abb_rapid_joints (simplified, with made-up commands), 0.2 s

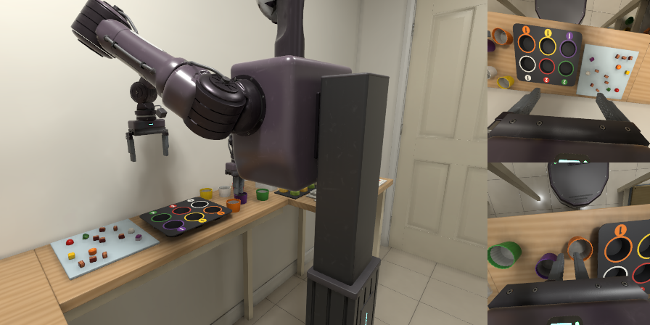R joints 97 50 -113 115 -69 -1 156, 413 -184 78, 0 7 -100, 3 100 7, 18. L joints 127 21 -123 88 -73 34 152, 532 125 265, 0 0 -100, 0 100 0, 110. Torso joints 791. Base. Camera -316 565 442, 66 -71 -23, -74 -68 -2
T_ROB_R: MoveAbsJ [97.2,49.5,-112.6,115.1,-69.1,-1.2,155.9], v10, fine, tool0;
T_ROB_R: g_MoveTo 18.1;
T_ROB_L: MoveAbsJ [126.8,21.1,-123.2,88.2,-73.1,34.4,152.1], v10, fine, tool0;
T_ROB_L: g_MoveTo 110.0;
Set_torso [790.9];
Set_base [0.0,0.0,0.0];

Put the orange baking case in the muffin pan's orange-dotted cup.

T_ROB_R: MoveAbsJ [95.8,49.0,-113.0,114.1,-68.0,-2.3,155.4], v60, fine, tool0;
T_ROB_L: MoveAbsJ [126.8,21.1,-123.2,88.1,-73.1,34.4,152.1], v10, fine, tool0;
